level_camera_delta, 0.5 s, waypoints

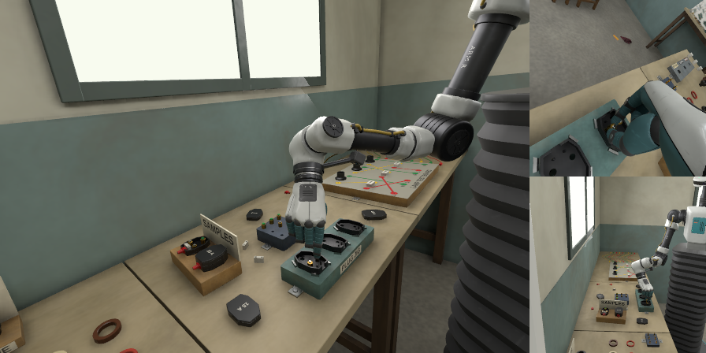R 78 309 454, 0 100 0, -23 0 -97, 0, tips 15 36 124, 17 57 125, 7 45 63, -10 43 56, -22 42 51. Base. Camera 375, -3 30 95, 100 9 0

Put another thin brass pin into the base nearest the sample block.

R494489509500500500508t500495500i500506500m500500500r500500500l500500500 B500500500
